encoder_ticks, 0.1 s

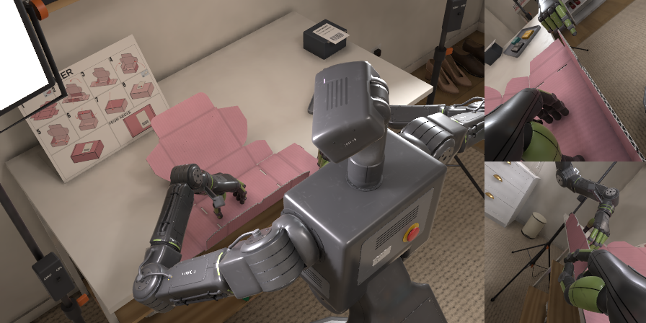R joints 2 68 -27 109 123 -51 -83, 328 -222 805, 5 38 -93, 14 91 38, 0, tips 33 78 95, 29 110 121, 5 40 64, -10 38 59, -22 38 54. L joints 47 34 -56 99 78 -70 -38, 429 58 817, 0 0 -100, -5 100 0, 63, tips 16 -9 124, 21 -86 125, 4 -87 125, -12 -88 122, -27 -87 110. Torso joints 391. Base. Camera -431 566 2017, 58 -38 -72, -62 -78 -9
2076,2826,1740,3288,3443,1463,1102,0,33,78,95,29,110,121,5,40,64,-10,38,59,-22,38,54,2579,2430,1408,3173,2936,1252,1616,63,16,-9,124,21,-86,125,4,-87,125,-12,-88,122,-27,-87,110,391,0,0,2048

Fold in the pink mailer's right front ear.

2115,2805,1728,3264,3428,1440,1121,0,33,78,95,28,109,121,5,40,64,-10,38,59,-21,37,55,2566,2429,1402,3163,2929,1262,1605,55,15,-13,124,21,-83,125,4,-85,125,-12,-88,122,-27,-90,109,391,0,0,2048
